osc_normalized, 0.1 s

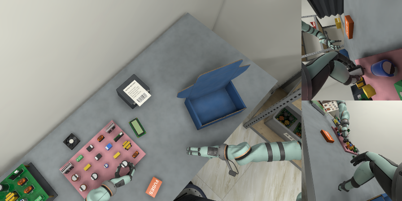R 352 -162 58, 22 26 -94, 60 72 34, 67, tips 12 -1 105, 18 79 105, 4 79 105. L 465 134 48, 71 -39 -59, 48 88 -2, 24, tips 12 -20 104, 18 -56 106, 4 -57 105. Base. Camera 346 69 1096, 29 -16 -94, -50 -86 0

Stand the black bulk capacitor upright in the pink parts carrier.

[0.000, 0.000, 0.000, 0.000, 0.000, 0.000, -0.67, 0.000, 0.000, 0.000, 0.000, 0.000, 0.000, 0.000, 0.000, 0.000, -0.003, -0.003, -0.004, 0.000, 0.000, 0.000, 0.77, 0.000, 0.000, 0.000, 0.000, 0.000, 0.000, 0.000, 0.000, 0.000, 0.000, 0.000, 0.000]
